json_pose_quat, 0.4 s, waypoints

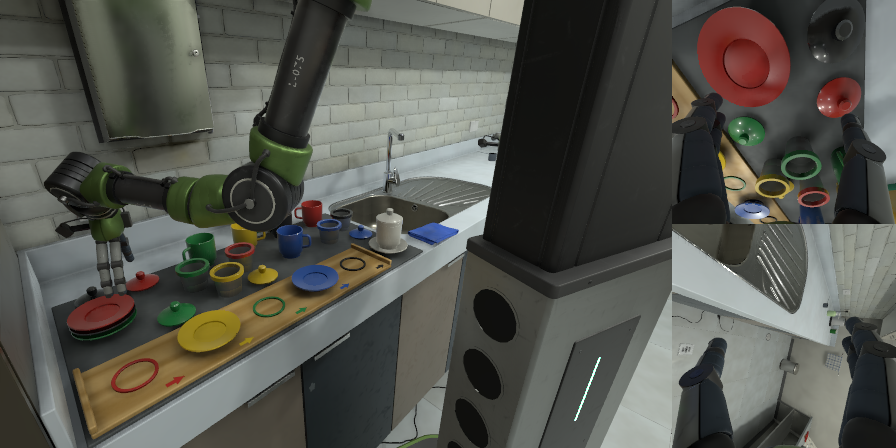R 425 -455 253, 70 -48 -52, 43 -30 85, 126, tips 0 -75 146, 12 74 147, -12 74 147. L 420 610 107, 0 0 -100, 100 -5 0, 126, tips 0 75 146, 12 -74 147, -12 -74 147. Base. Camera -343 418 482, 85 -35 -39, -39 -92 -1
{"right": {"position": [0.425, -0.455, 0.253], "rotation": [0.432, 0.772, 0.407, 0.228], "gripper": 0.126, "thumb": [0.000, -0.075, 0.146], "index": [0.012, 0.074, 0.147], "middle": [-0.012, 0.074, 0.147]}, "left": {"position": [0.420, 0.610, 0.107], "rotation": [0.001, 0.723, 0.691, -0.001], "gripper": 0.126, "thumb": [0.000, 0.075, 0.146], "index": [0.012, -0.074, 0.147], "middle": [-0.012, -0.074, 0.147]}, "base": [0.000, 0.000, 0.000]}

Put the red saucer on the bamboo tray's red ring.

{"right": {"position": [0.426, -0.455, 0.253], "rotation": [0.432, 0.772, 0.406, 0.228]}, "left": {"position": [0.371, 0.652, 0.087], "rotation": [0.000, 0.696, 0.718, -0.002], "thumb": [0.000, 0.074, 0.146], "index": [0.012, -0.073, 0.147]}}
